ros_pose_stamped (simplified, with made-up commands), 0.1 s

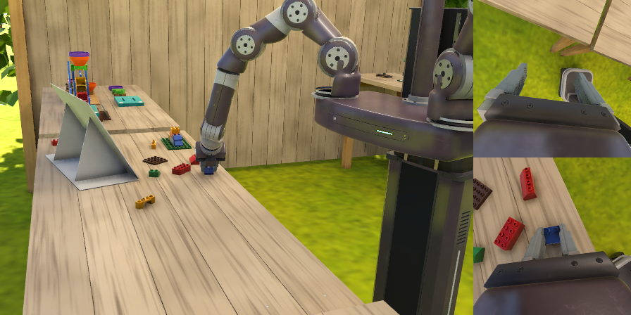R 238 -573 25, -29 -60 -74, -90 44 0, 30. L 261 496 244, 37 -13 -92, -10 -99 10, 94. Base. Camera 1042 798 543, -53 -80 -29, -84 55 3
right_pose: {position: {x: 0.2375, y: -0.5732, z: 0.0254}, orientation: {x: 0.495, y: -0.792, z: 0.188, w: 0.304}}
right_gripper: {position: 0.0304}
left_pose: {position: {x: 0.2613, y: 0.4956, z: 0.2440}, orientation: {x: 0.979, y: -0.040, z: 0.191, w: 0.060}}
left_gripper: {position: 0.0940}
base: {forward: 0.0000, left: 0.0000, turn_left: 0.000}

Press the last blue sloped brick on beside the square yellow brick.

right_pose: {position: {x: 0.2375, y: -0.5731, z: 0.0249}, orientation: {x: 0.495, y: -0.792, z: 0.188, w: 0.303}}
right_gripper: {position: 0.0000}
left_pose: {position: {x: 0.2615, y: 0.4957, z: 0.2440}, orientation: {x: 0.979, y: -0.040, z: 0.191, w: 0.060}}
base: {forward: -0.0001, left: -0.0002, turn_left: 0.000}
